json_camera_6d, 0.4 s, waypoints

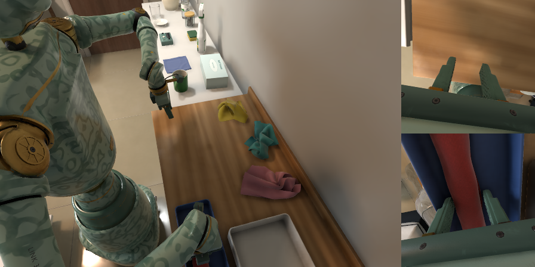R -3 352 670, 1 65 76, 97 -19 15, 49. L -128 -92 947, 19 59 78, 19 76 -62, 41. Base. Camera 767, -1 -64 -77
{"right": {"position": [-0.003, 0.352, 0.670], "rotation": [-0.245, -0.739, 0.628, 0.970, -0.192, 0.153], "gripper": 0.049}, "left": {"position": [-0.128, -0.092, 0.947], "rotation": [0.962, -0.272, -0.033, 0.194, 0.758, -0.623], "gripper": 0.041}, "base": [0.000, 0.000, 0.000]}

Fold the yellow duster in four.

{"right": {"position": [0.006, 0.284, 0.610], "rotation": [-0.025, -0.763, 0.646, 1.000, -0.021, 0.014], "gripper": 0.049}, "left": {"position": [-0.128, -0.092, 0.947], "rotation": [0.962, -0.272, -0.032, 0.194, 0.757, -0.624], "gripper": 0.041}, "base": [0.000, 0.000, 0.000]}
